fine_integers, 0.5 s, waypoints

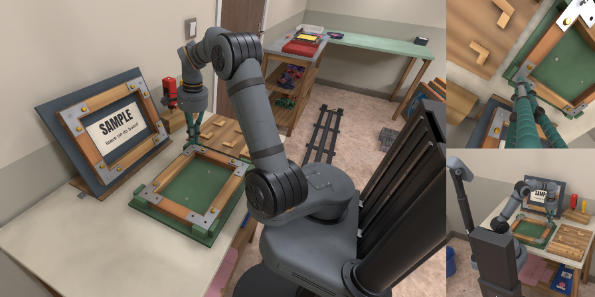R 514 -104 64, 0 0 -100, -98 18 0, 8. Base. Camera 124 487 582, 32 -72 -62, -89 -46 7
51378,-10385,6424,-20137,24042,13,801,0,0,0

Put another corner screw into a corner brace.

51416,-10444,4694,-20138,24045,15,613,4,0,1
